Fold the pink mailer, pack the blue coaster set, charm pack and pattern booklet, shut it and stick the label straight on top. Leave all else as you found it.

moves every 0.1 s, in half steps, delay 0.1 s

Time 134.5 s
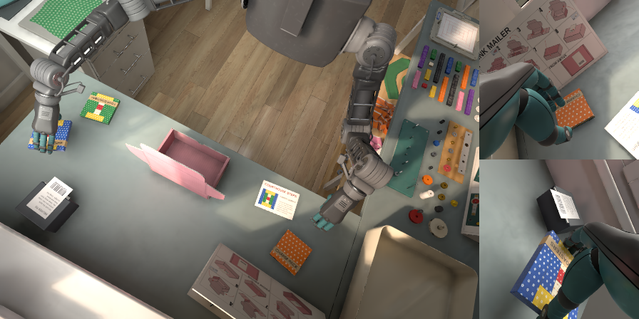C569 R377736352465594497503497400096t515485622i521609623m504607624r488603622e437685452 L590715285497600496563505577033t515477624i521429625m504429625r488428621e640727364

R608486523500476498500t499520505i500486504m500494501e494468572
R610492521500476498500e495462563
R610494519500476500500
R612498518502476498500
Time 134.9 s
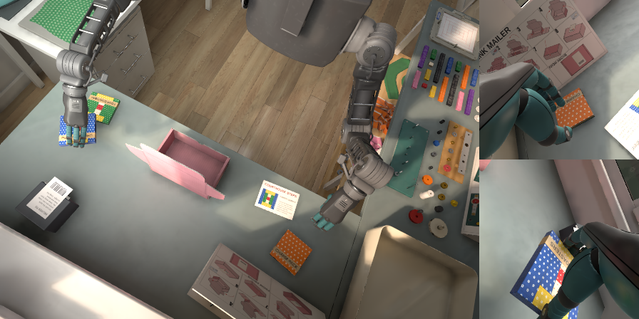C569 R400733357466594490521497402096t515484622i521609623m504607624r488603622e436678468 L590715285497600496563505577033t515477624i521429625m504429625r488428621e640727364

R611496517502476498500
R611496515500478498500
R611498511500478500500
R610498509500476500500
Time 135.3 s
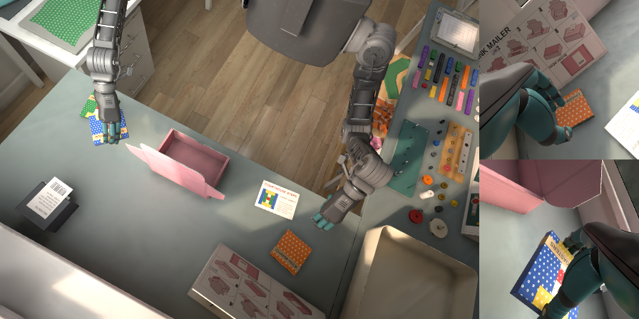C569 R424732360469594485537498407096t514484622i521609623m504607624r488603622e436671477 L590715285497600496563505577033t515477624i521429625m504429625r488428621e640727364

R612498504500476498500
R611498498500476498500
R610500490502476500500
R608500475502476500500
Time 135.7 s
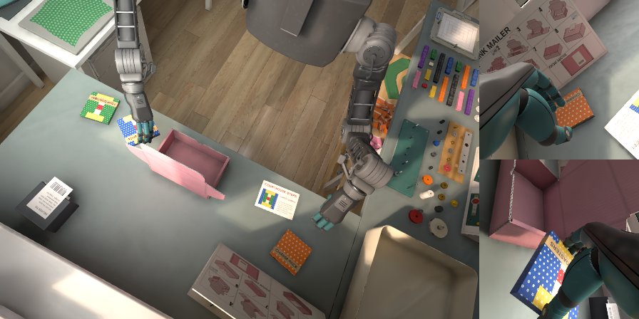C569 R448731361472594480553498415096t514484622i521609623m504607624r488603622e436671478 L590715286497600496563505577033t515477624i521429625m504429625r488428621e640727364

R602500461500476498500t499519505
R598502454500476498500e509564436
R598502448500476500500e512562426
R595504442500476500500e518560417
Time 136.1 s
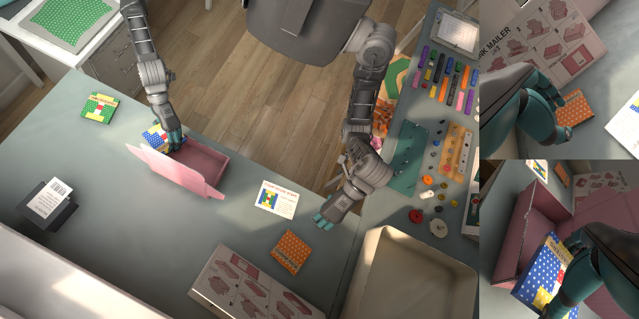C569 R471732352476594475568498426096t514484621i521609623m504607624r488603622e437683468 L590715286497600496563505577033t515477624i521429625m504429625r488428621e640727364

R587506441500476498500e522554416
R566506452500478498500e520536430
R542504468500480500500
R518500483500486500500
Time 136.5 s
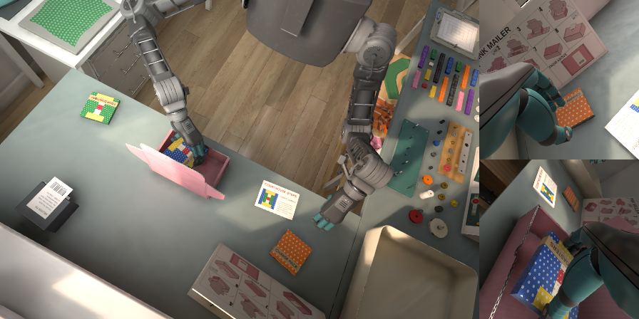C569 R488733341481594472579497439096t514484621i521609623m504607624r488603622e442694451 L591715285497600496563505577033t515477624i521429625m504429625r488428621e640727364

hold
Rt501519505
hold
R502504498
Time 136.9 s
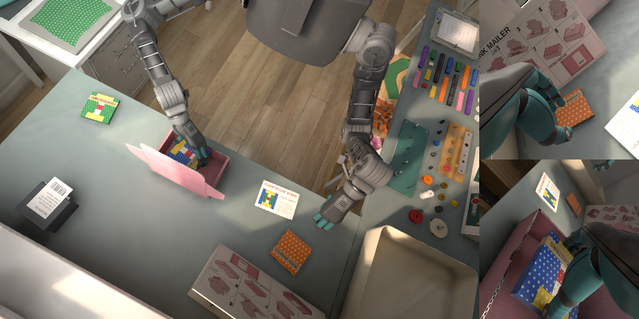C569 R489733339483594471582497443096t514484622i521609623m504607624r488603622e442695447 L590715286497600496563505577033t515477624i521429625m504429625r488428621e640727364

R503522490
R505542481500498500500
R501554480
R495560482498498500500
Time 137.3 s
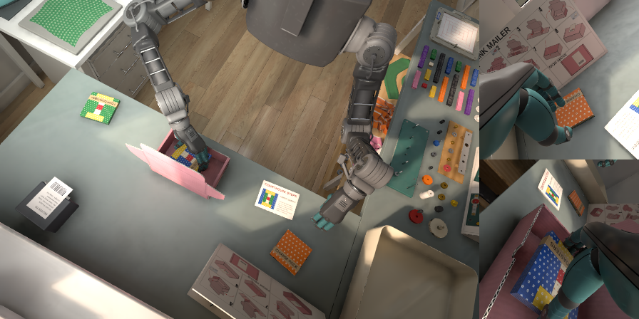C569 R490739337483594471583497444096t514484622i521609623m504607624r488603622e444697446 L590715286497600496563505577033t515477624i521429625m504429625r488428621e640727364

R495568491
R497568494500498500500
R499552496
R500534498500498502500
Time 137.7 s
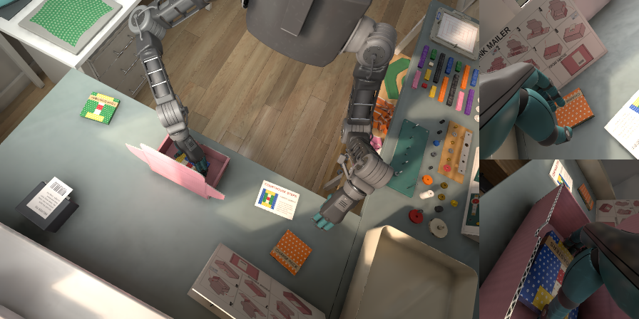C569 R489753335484594470583497445096t514484622i521608623m504607624r488603622e447702445 L590715286497600496563505577033t515477624i521429625m504429625r488428621e640727364

R498516500
hold
R498504502500500500500
hold
R500500500
hold
